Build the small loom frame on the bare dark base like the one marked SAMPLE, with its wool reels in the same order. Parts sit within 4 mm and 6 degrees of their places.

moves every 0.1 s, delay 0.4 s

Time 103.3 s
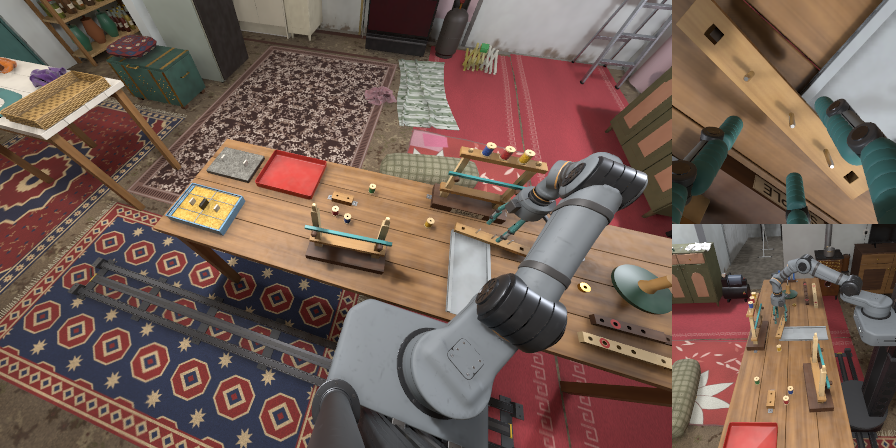C559 R655690364499600500458500409074e623583327

R500525500
R500522500
R500516500
R500508500
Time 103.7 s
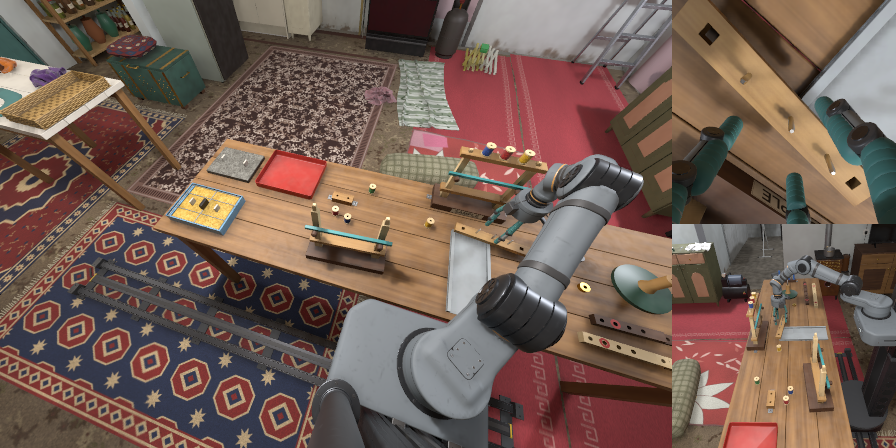C559 R654694364500600500458500409074e623585328

hold
hold
R500500500500500500474
hold
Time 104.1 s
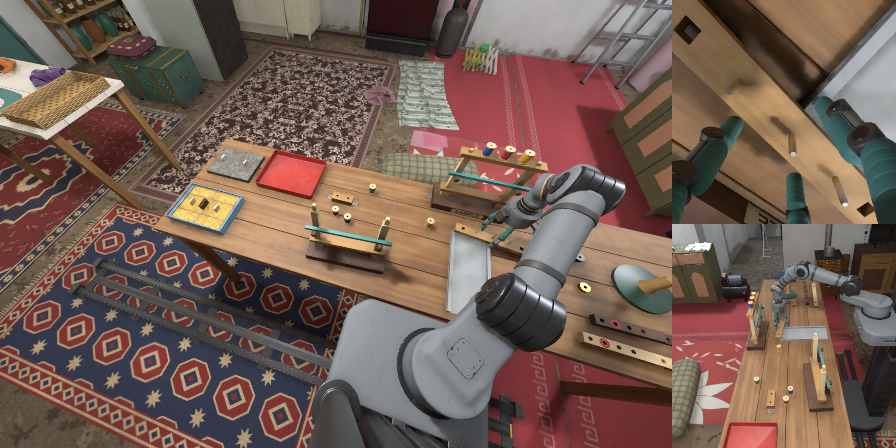C559 R654704364500600500458500409074e624592330

hold
hold
hold
hold
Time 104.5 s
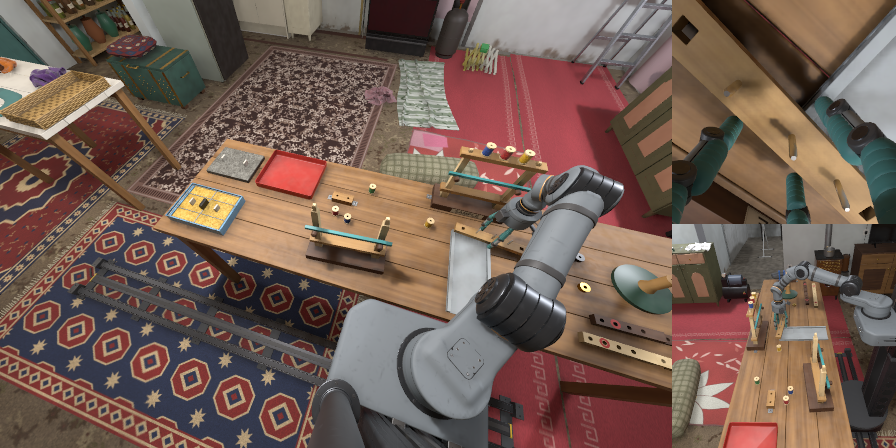C559 R654704364500600500458500409073e625592330

hold
hold
R500499500
R500493500
